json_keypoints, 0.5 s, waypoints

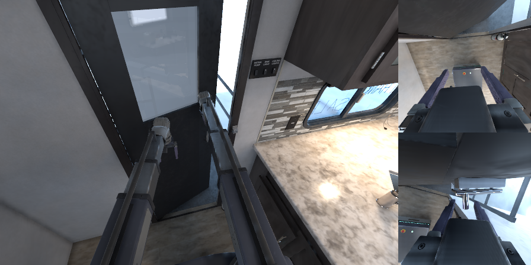R 885 -303 1081, 27 -24 -93, 22 -93 30, 46. L 637 3 1065, 0 0 -100, 0 -100 0, 80. Camera 43 -21 1772, 72 -18 -67, -24 -97 0
{"right": {"points": [852.6, -274.0, 1193.0, 877.9, -272.4, 1071.1, 892.4, -333.8, 1091.3]}, "left": {"points": [637.5, 3.0, 1185.1, 637.3, -46.9, 1065.1, 637.3, 53.1, 1065.2]}}

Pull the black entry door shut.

{"right": {"points": [803.3, -298.9, 1198.8, 854.1, -275.6, 1087.5, 862.9, -340.7, 1097.8]}, "left": {"points": [637.6, 2.9, 1185.4, 637.5, -47.0, 1065.4, 637.5, 53.0, 1065.5]}}
